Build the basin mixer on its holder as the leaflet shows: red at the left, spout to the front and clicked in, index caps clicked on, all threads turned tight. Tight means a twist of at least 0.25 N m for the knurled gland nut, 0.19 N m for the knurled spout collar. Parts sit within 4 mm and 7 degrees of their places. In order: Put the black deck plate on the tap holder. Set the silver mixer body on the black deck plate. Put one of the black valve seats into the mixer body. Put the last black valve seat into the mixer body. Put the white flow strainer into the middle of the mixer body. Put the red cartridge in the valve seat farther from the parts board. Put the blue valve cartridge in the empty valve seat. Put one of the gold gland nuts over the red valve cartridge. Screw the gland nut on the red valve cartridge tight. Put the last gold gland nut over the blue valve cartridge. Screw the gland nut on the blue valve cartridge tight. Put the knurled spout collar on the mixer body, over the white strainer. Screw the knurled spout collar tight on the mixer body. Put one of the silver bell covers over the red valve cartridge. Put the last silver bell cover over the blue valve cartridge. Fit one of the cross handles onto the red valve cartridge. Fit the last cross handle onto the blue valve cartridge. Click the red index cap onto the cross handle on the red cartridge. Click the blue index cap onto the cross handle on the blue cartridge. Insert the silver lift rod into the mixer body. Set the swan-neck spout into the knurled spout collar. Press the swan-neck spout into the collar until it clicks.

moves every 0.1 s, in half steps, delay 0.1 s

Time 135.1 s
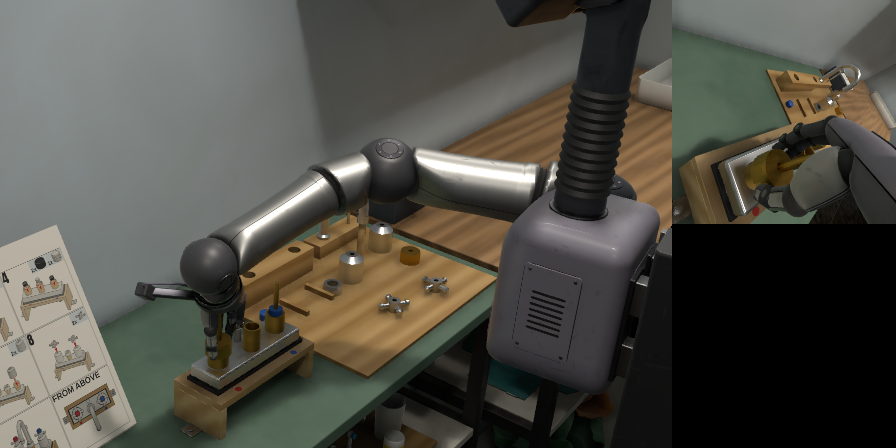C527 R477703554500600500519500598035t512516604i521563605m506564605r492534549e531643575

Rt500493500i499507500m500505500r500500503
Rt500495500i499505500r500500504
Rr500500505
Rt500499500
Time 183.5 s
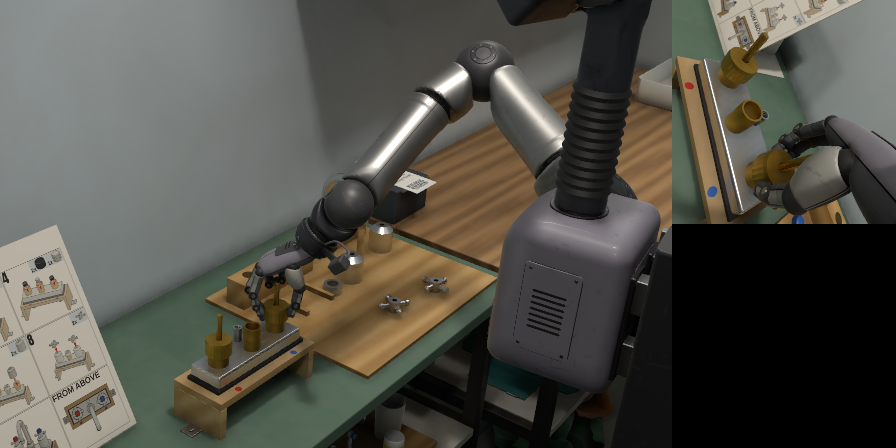C527 R495704579501600500402501518030t514518604i521561605m505561605r492537546e566620619

R500496497502654501500
R501496498502652501500t501517496i498491498m500490497e415518421
R503496497502622501500t500508499i499497500m500496499
R503496497502576501500t500501500i500501500m500501500
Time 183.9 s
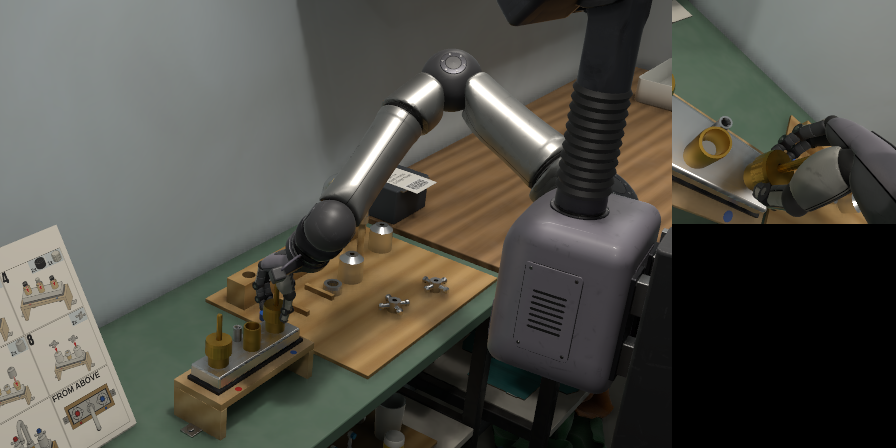C527 R495704579500600500446501584030t514517604i520559605m505560605r492537546e552621608

Rt501499500i500502500m500502500
Rt501498500i500503500m500503500
Rt501497500i500504500m500504500
Rt500493500i500507500m500507500r500499503
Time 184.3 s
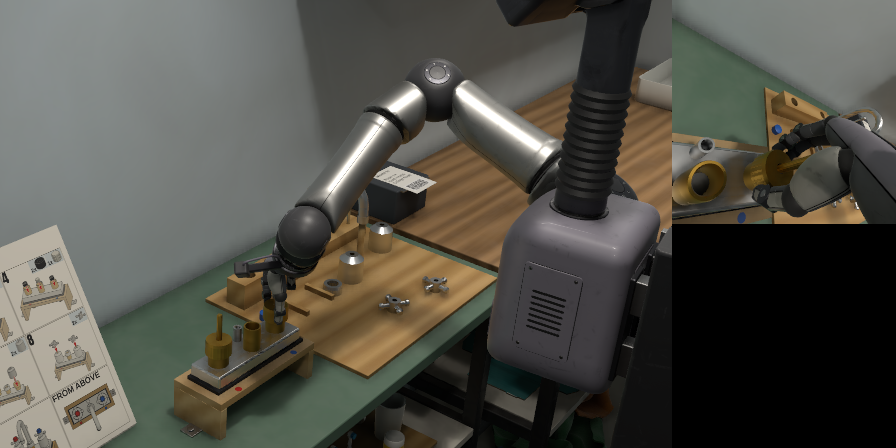C527 R495703579500600500476500597035t514515605i520562605m505562606r492537546e547623603

Rt499495500r500497505
Rr500498506
Rr500498505
Rr500500504
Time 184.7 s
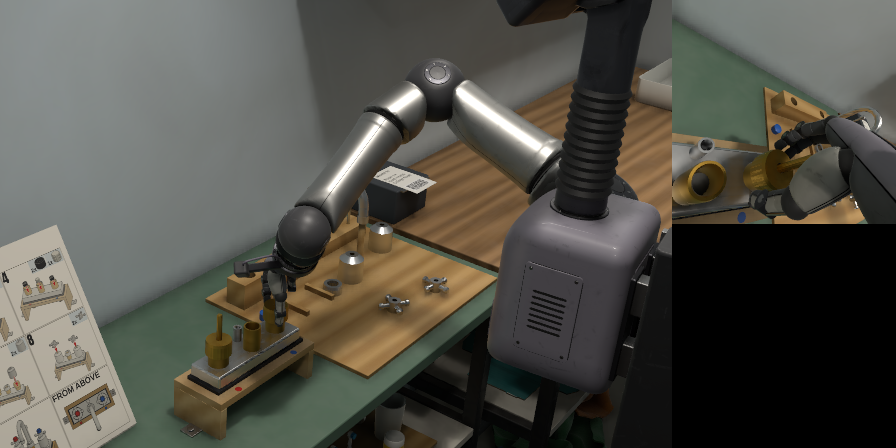C527 R495703579500600500476500597047t513509605i520569605m505569606r492534551e547623603

Rr500500503
hold
R500500497500468500500e515496517
R500500497500424500500
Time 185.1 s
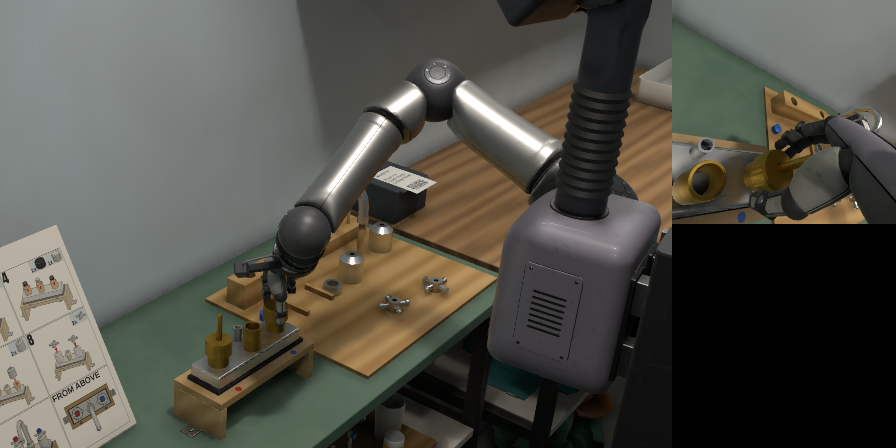C527 R495703579500600500476500597047t513509605i520569605m505569606r492534555e547623603

R501498498500382500500e562484560
R503498500500358500500
R504498498500350500500
R503498497500348500500e592498571
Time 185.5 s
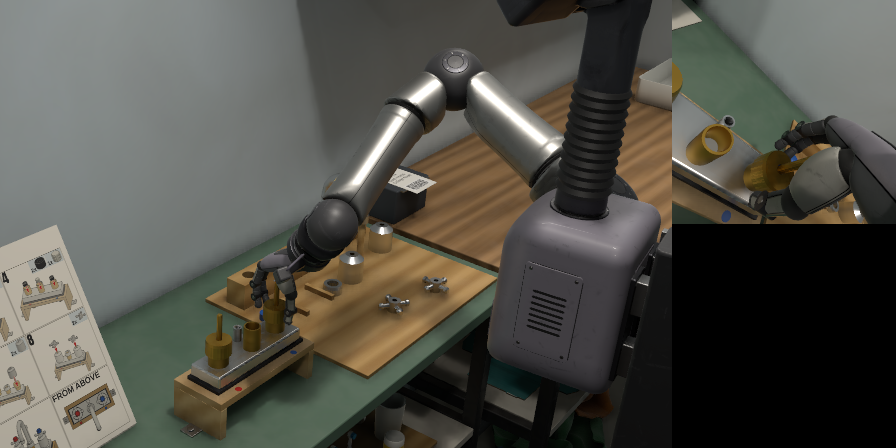C527 R495703579500600500426500567047t513509605i520569605m505569606r492534555e555621610

R503498497500356500500
R503498497500368500500
R503498497500380500500e528456491
R500496497499404502500
